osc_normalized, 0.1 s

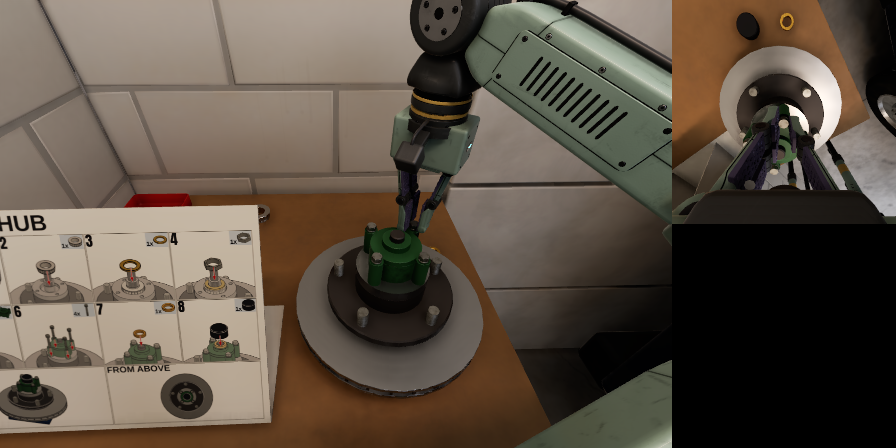R 595 -86 210, 0 0 -100, -50 -87 0, 12. Base. Camera 240 5 490, 76 5 -64, 7 -100 0

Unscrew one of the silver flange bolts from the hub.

[-0.003, -0.001, 0.000, 0.000, -0.001, 0.005, 0.89, 0.000, 0.000, 0.000]
